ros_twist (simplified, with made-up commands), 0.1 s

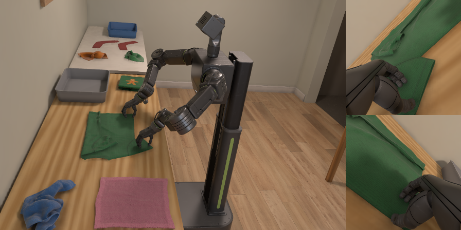R 472 -157 13, 1 1 -100, 100 0 1, 33, tips 13 17 104, 17 62 105, 3 62 105, -10 63 102, -24 64 92. L 393 164 13, 0 0 -100, -100 0 0, 33, tips 12 -17 104, 17 -62 105, 3 -62 105, -10 -62 102, -23 -64 92. Base. Camera 512 1647 964, -15 -88 -46, -99 12 10

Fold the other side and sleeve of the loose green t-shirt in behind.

right_twist: {linear: {x: 0.008, y: -0.003, z: -0.001}, angular: {x: 0.00, y: 0.00, z: 0.00}}
right_gripper: {position: 0.019}
right_thumb: {thumb_x: 0.010, thumb_y: 0.072, thumb_z: -0.010}
right_index: {index_x: 0.000, index_y: -0.040, index_z: 0.000}
right_middle: {middle_x: 0.000, middle_y: 0.000, middle_z: 0.000}
right_ring: {ring_x: 0.000, ring_y: 0.000, ring_z: 0.000}
right_little: {little_x: 0.000, little_y: 0.000, little_z: 0.000}
left_twist: {linear: {x: 0.018, y: -0.008, z: 0.005}, angular: {x: 0.00, y: 0.00, z: 0.00}}
left_gripper: {position: 0.020}
left_thumb: {thumb_x: 0.009, thumb_y: -0.061, thumb_z: -0.020}
left_index: {index_x: -0.001, index_y: 0.041, index_z: -0.010}
left_middle: {middle_x: 0.004, middle_y: 0.012, middle_z: -0.012}
left_ring: {ring_x: 0.000, ring_y: 0.000, ring_z: 0.000}
left_little: {little_x: 0.000, little_y: 0.000, little_z: 0.000}
cmd_vel: {linear: {x: 0.000, y: 0.000}, angular: {z: 0.00}}
